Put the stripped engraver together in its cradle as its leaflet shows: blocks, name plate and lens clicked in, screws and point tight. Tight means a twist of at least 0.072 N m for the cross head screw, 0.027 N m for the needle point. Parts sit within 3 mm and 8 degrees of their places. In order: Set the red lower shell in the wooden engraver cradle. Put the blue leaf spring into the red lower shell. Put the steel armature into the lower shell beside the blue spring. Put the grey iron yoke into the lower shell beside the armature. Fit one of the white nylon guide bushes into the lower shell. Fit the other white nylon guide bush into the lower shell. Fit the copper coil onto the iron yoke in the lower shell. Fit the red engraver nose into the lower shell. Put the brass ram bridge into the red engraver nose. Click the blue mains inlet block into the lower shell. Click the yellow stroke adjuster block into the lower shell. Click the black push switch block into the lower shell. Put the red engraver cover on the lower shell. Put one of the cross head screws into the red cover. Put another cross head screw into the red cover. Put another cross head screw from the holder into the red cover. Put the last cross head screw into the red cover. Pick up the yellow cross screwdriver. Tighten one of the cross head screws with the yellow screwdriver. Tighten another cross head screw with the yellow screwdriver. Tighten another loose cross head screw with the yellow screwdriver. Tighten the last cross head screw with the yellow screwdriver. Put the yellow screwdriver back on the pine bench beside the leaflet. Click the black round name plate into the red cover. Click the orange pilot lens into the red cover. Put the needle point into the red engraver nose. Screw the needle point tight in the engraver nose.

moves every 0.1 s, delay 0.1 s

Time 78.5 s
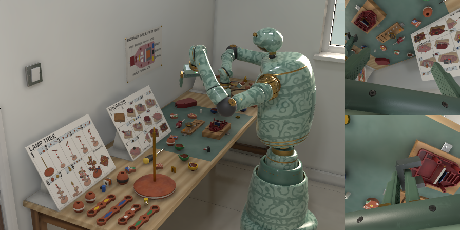C522 R581748872500600500508500400010e599680941 L531685789490587549402500479110e568689723

R491507480500534501497
R492511480500530501497
R492514479499522500497
R494513484499514500497
R497506492500506501497
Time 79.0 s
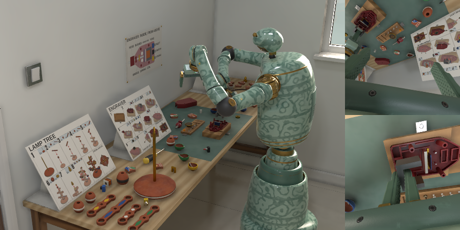C522 R575755860500600501456501410010e590680927 L531685788490587549402500479110e568689723

R500501498500501501497
hold
R501499501499500500497
R500499501500500500497
R500499500500499500497
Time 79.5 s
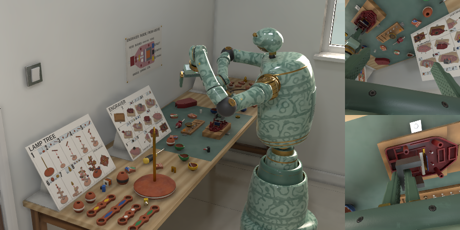C522 R575755860499600500455500411010e590680927 L531685789490587549402500479110e568689723

R501499500500499500497
R500499500500500500497
R500500501500500500497
R500504500500500500497
R500508500500500500497
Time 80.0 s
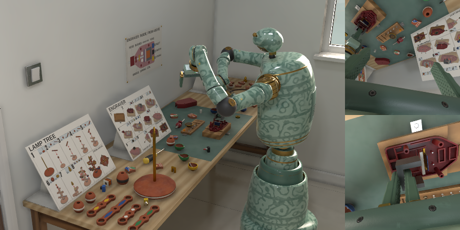C522 R575756860499600500455500410010e590680927 L531685789490587549402500479110e568689723

R500510500
R501511500
R501511500
R501509500
R501505500500500500497
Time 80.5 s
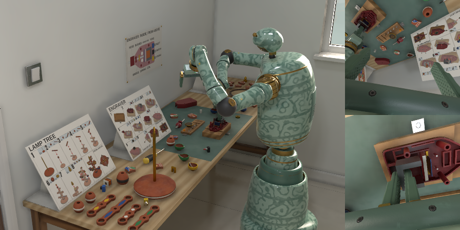C522 R575762860499600501455500411010e590684927 L531685789490587549402500479110e568689723

R500500500500500500497
R500498500500500500497
R501499500500500500497
R501499500500500500497
R500499500500500500497
R500499500500500500497
R501501499500500500497
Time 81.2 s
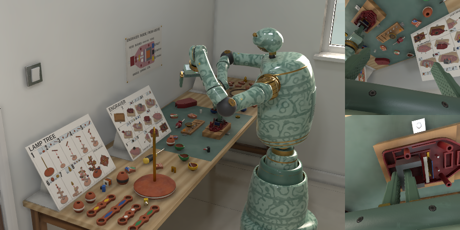C522 R575763860500600501455501411010e590685926 L531685789490587549402500479110e568689723

R501502499500500501497
R501502500500500501497
R501502500
R501502500500500500497
R500502500500500500497
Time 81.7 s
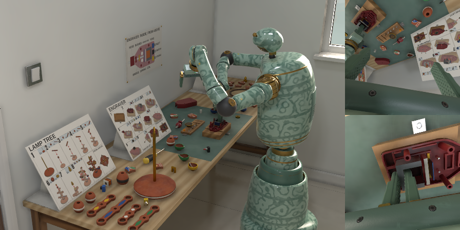C522 R575764860499600501455500410010e590686926 L531685789490587549402500479110e568689723

R500502500500500500497
R501501500500500500497
R501501500500500500497
R501501500500500500497
R500501500500500500497
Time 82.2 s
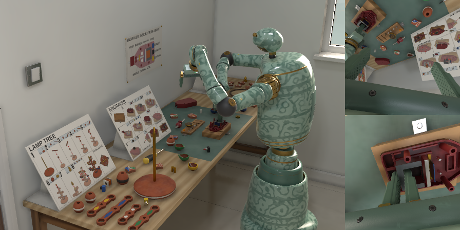C522 R575765860499600501455501410010e589687926 L531685789490587549402500479110e568689723

R500499500
hold
hold
hold
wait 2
R501500500500500500510
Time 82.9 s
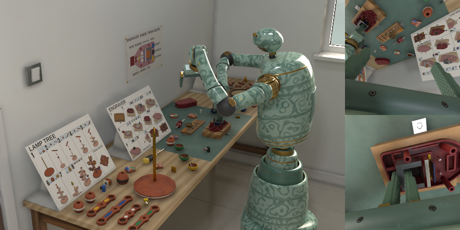C522 R575765860499600501455501410010e589687926 L531685789490587549402500479110e568689723

R501500500500500500505
hold
hold
R500498500
R500495500
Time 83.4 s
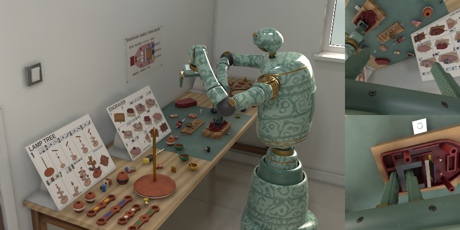C522 R575765860500600501455501410015e589687926 L531685789490587549402500479110e568689723

R500491500
R501486500
R501483500
R501481500
R500483500
